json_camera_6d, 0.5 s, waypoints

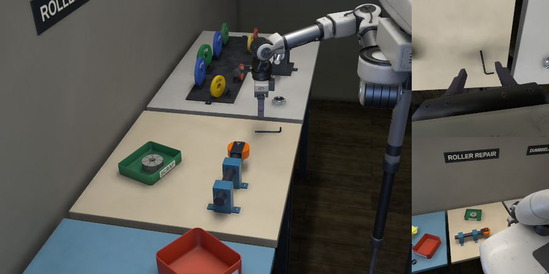R 192 -98 1860, 4 85 52, 9 -52 85, 64. Base. Camera 984, -5 -86 -52
{"arm": {"position": [0.192, -0.098, 1.860], "rotation": [-0.995, -0.017, 0.094, 0.088, -0.525, 0.847], "gripper": 0.064}, "base": [0.000, 0.000, 0.000]}

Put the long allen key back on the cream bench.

{"arm": {"position": [0.191, -0.133, 1.837], "rotation": [-0.995, -0.016, 0.099, 0.093, -0.512, 0.854], "gripper": 0.070}, "base": [0.000, 0.000, -0.001]}
